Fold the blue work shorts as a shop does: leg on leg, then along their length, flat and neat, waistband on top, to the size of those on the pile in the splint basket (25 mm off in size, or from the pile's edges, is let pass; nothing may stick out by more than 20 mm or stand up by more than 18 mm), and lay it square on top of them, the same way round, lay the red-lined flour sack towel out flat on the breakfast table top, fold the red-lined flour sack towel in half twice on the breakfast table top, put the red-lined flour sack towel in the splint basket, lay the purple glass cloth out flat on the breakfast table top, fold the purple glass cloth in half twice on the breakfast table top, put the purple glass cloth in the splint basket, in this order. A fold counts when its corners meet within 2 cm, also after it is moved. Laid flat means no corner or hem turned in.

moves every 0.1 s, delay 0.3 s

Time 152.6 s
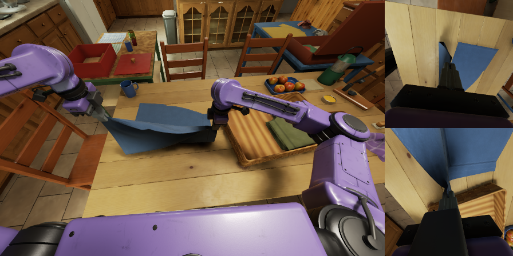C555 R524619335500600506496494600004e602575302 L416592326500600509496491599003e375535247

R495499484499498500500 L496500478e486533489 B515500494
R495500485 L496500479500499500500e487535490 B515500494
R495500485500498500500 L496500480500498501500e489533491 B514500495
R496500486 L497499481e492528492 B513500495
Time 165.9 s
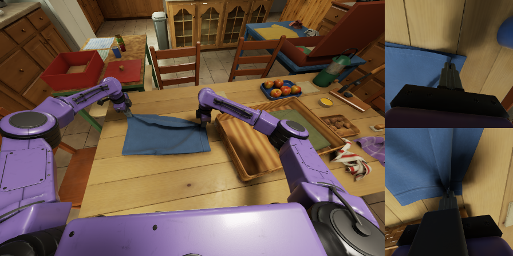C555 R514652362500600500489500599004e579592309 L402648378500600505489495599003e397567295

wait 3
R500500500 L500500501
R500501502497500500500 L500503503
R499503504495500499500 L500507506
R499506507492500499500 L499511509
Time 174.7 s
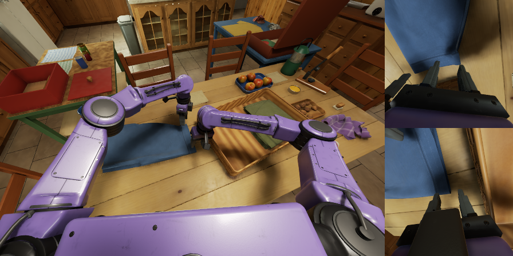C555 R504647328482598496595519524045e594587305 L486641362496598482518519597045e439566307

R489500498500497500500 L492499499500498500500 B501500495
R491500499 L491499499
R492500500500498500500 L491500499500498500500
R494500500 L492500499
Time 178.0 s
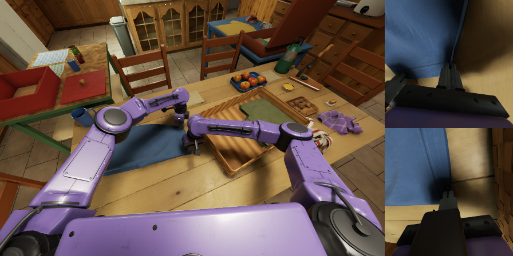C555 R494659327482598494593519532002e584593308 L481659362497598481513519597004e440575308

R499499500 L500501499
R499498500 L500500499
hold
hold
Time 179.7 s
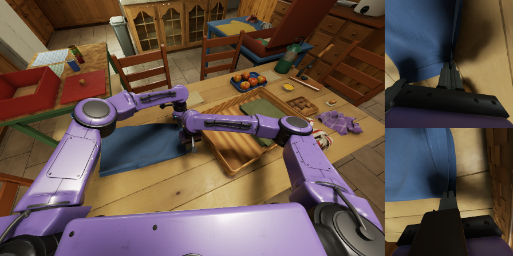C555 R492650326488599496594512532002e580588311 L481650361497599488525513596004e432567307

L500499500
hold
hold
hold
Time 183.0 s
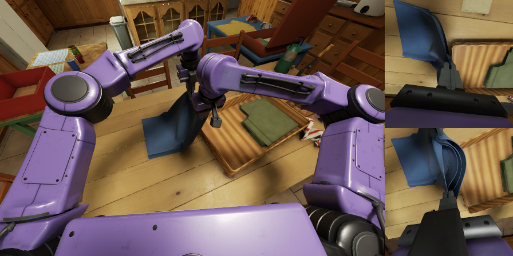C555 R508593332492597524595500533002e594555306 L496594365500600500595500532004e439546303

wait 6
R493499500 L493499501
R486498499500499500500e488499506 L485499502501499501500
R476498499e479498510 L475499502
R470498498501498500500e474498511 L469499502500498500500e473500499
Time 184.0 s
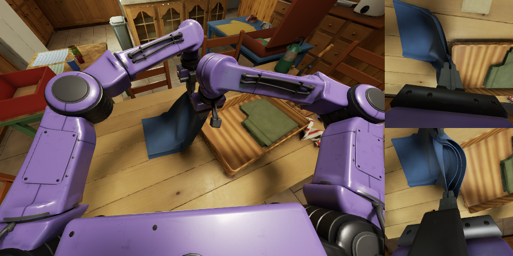C555 R507593332492597524595500533002e594555306 L496594365500600500595500533004e440546303

R467499498e471496511 L466499501e469501498
R466500497e470496510 L465500500500500500500
R466502495500499500500e469496509 L465503498500502501500
R467504494e469497508 L466505497500504501500
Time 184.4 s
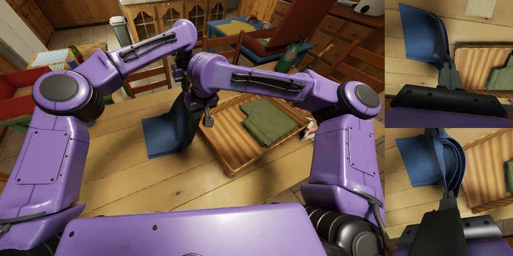C555 R501593331492597524594500534002e587554309 L489594366500600500594500534004e434545303

R469509492e473500507 L468510496500506500500
R471514492499500501500e475506507 L470514495501507500500
R473518490 L472518493501508500500
R474521490499500502500 L473520493501509501500
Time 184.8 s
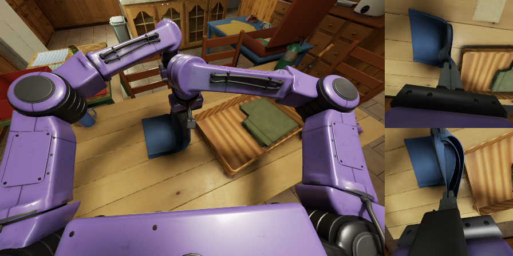C555 R489593330491597524594500535002e577552312 L478595365500600499594500533004e423546302

R476522490 L474522492500509501500
R477523490500500502500 L475522492500509500500
R477524490500499502500e483516504 L476524492500509500500
R477524490499499503500e483519504 L476524492500509500500
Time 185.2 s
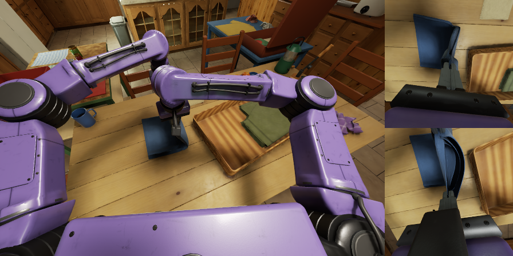C555 R480599328490597524594501535002e568555314 L468601363500600500597500524004e413548300

R477525490e483519503 L476524492500509501500
R478525490499500502500e484517502 L476524493501509501500
R478525490500500502500 L477524493501509500500
R477524489500500503500 L477524492501509500500
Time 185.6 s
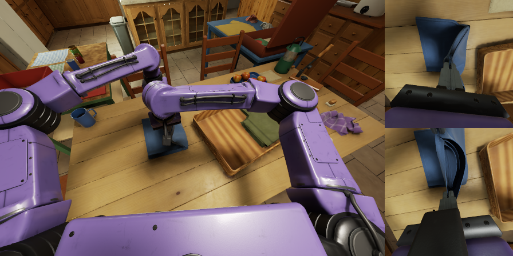C555 R471608325488596523593503535002e562560315 L460609360500600499599500514004e404553297

R477524489499499503500 L477524492500509500500
R477525489499499503500 L476524492500509501500
R477524490499499503500e483519499 L476523493500509500500e482516489
R478524490499500503500 L477523493501509500500e482516488
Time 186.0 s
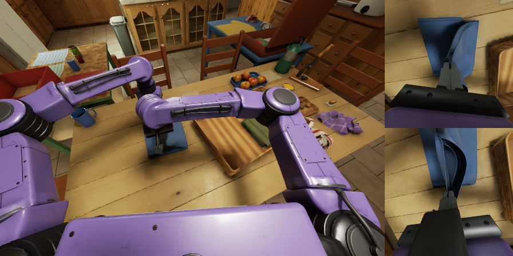C555 R464616322485596523593506535002e555565316 L452617357500600500600500504004e397557294

R478524489499500503500 L477524493501509500500e483516488
R477525489499499503500 L477524492501509501500e484513487
R477525489499499503500 L476523492501509501500e484513486
R477525490498499503500 L476523492501509500500
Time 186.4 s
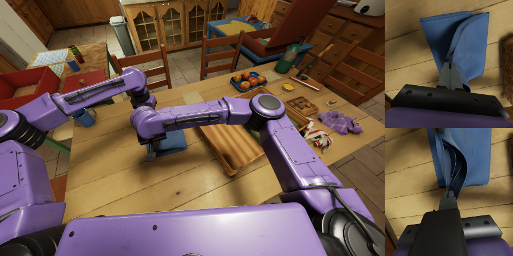C555 R456624319482596522593509536002e549571315 L444625354501600499600499493004e391562290

R477524490 L477523493501508500500
R477524489498499503500 L477524493500508500500
R478524489 L476524493500508501500
R478524489498499503500 L476524493500508501500
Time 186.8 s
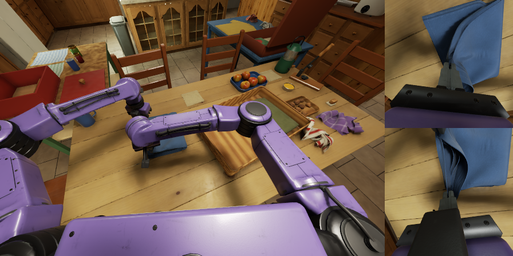C555 R449631316479595522592512536002e543576314 L437631351500600500599500484004e385566286

R478524489498499503500e483518490 L476524493501508500500
R478523489498500503500e484520489 L477524493501507500500e490511485
R482519491498500502500e486516490 L481519494501506500500
R487514492 L486514496501505501500
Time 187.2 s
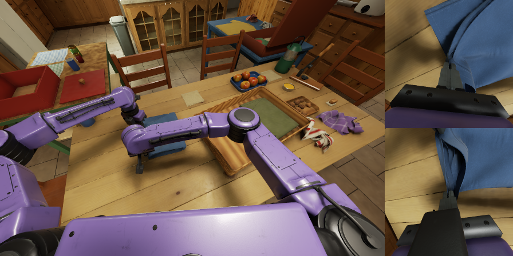C555 R441639313476595520592515536002e536580311 L430640348500600499597500475004e381569281

R493508495499499501500 L491507499
hold
hold
hold
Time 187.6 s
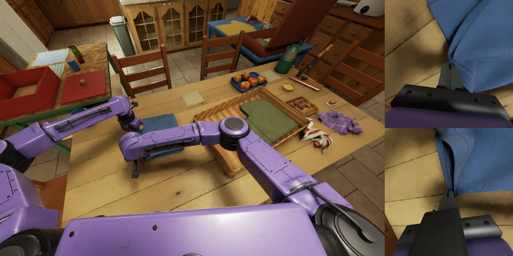C555 R433648311474595518591518536002e531587308 L422649345501600499595499468004e378574277

R498502496 L496502501501501500500
R495505495499500499500 L493505500501502500500
R492509493500500498500 L489509499501503500500
R490511491500500497500 L486511498501503501500
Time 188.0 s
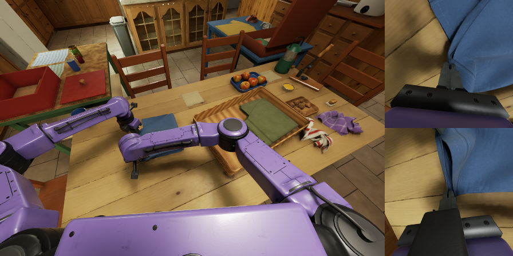C555 R432649310473595518591519537002e530587307 L421650345500600499594500467004e378574277

R490514491 L485513499
R490514492 L486514499501502501500
R493512493 L489513500
R495509494 L492510501
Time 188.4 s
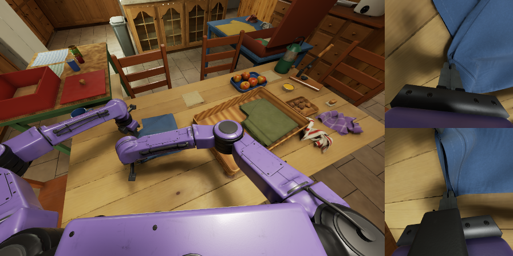C555 R430652309475595519592517536002e527588306 L418653344501600499593499464004e377575275

R498505494
L496502502
hold
hold
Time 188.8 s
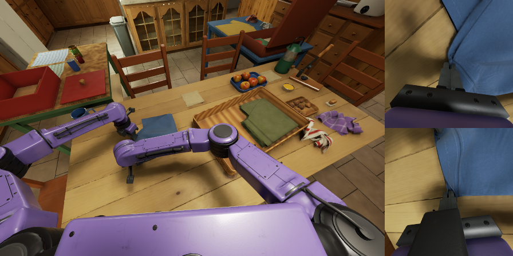C555 R427656308475595519592516536002e523589303 L415657343501600499593499463004e376576274

hold
R500500496499500500540 L498500503502500501538
hold
R501500497500500500500
hold
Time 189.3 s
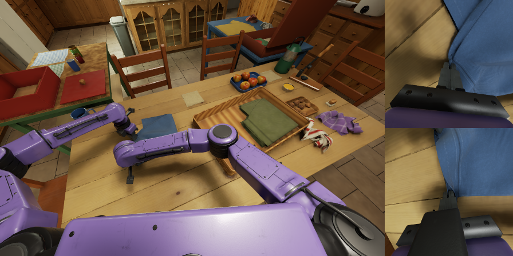C555 R427657308475595519592516536002e523590303 L415657343501600499593499463004e376576274

R501500500
R500499500 L500498500
R499497500 L499496499
R498492499e500499500 L498493499
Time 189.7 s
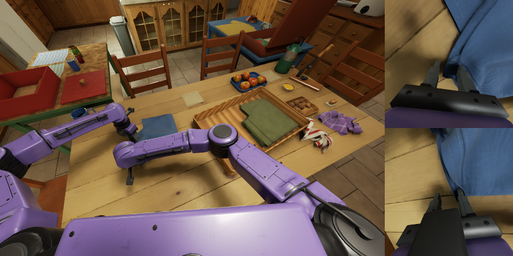C555 R427657307475595519592517536042e523590303 L414657344500600500593500463042e376576274

R498488499e499498500 L498489499
R498483499e499495501 L499484499
R499479499e500490503 L499479500
R501474500e502488505 L501474500
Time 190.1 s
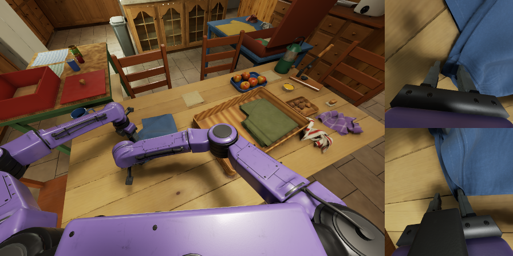C555 R427655307475595519592517536042e523589303 L414656344500600500593500463042e376576273

R503472501e504487506 L503472501
R504479502e504490505 L504479501
Re501496502
R501498500 L501498500
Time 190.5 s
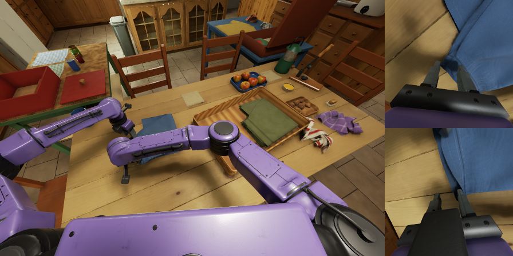C555 R426647307475595519592517536042e523586304 L414648344500600500593500463042e375573272

hold
hold
hold
hold
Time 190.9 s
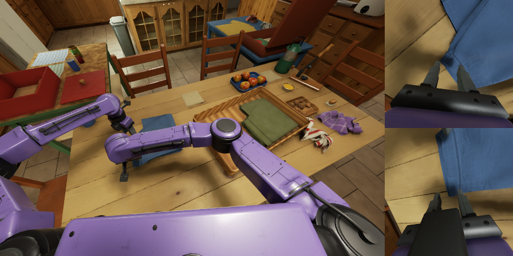C555 R427644307475595519592517536042e524584305 L414644344500600500593500463042e374572272

R509497504498500500520 L508497506499496501520
R518495509496499500500 L516494512499492503500
R531491515494499500500 L527490521499487505500
R539491519492499501500e540501517 L534489525499484507500e529495537
R543491520492499501500e545503516 L538489528499482508500e536494541
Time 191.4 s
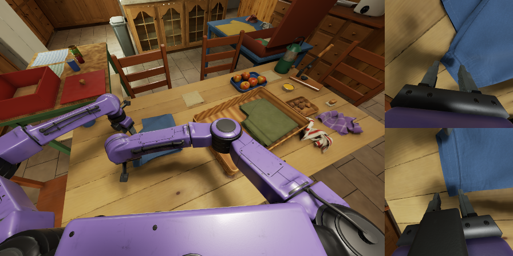C555 R427644307475595519592517536045e524584305 L414644344500600500593500464048e375572272

R544493520491499500500e545505513 L539491528499481508500e540494541
R544496520492499500500e544504510 L540495528500482508500e545494539
R544498521493499499500e543503507 L540497528500482507500e548496535
R545500521494499499500e542503505 L541499528501484507500e550498533
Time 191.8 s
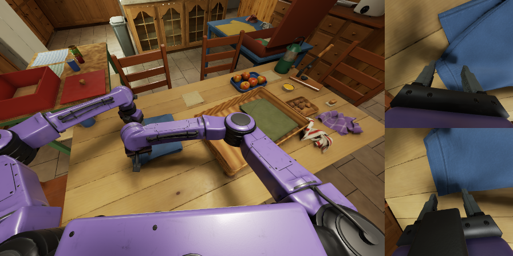C555 R439641313474596510591521536062e537584311 L425641352493600498598507481062e384570284

R545501521494499499500e540504502 L541500527501484506500e554500527
R544502521494500499500e540504500 L541501528502485506500e557503525
R544503520495500499500e536502499 L541502528502484506500
R543504520495499499500e536502497 L541504528502485506500
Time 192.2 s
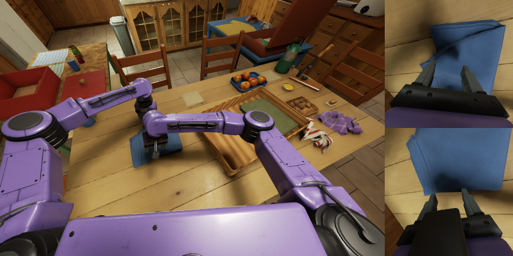C555 R454640320474597502591523535062e552585314 L439640362485599494599515503062e401568298

R542505519495499499500e533503496 L540506526502486505500
R535505516 L534505521502489504500
R525504511497500499500 L525504515502492503500
R513502506 L513502508501495502500
